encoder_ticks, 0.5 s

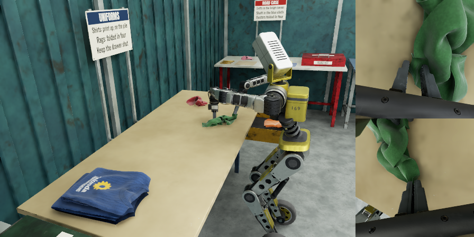R joints 63 82 -73 135 87 -57 27, 340 -204 871, 21 44 -87, 45 -84 -32, 2. L joints 89 -18 -103 45 97 -83 -97, 470 -123 834, -2 6 -100, -34 94 6, 22. Torso joints 346. Base. Camera -102 1711 1620, 40 -84 -37, -91 -41 -5
2764,2976,1220,3582,3042,1398,2350,2,3056,1838,875,2558,3156,1098,943,22,346,0,0,2048

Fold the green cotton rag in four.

2764,2976,1220,3580,3044,1397,2347,1,3055,1854,874,2587,3152,1106,955,16,346,0,0,2048
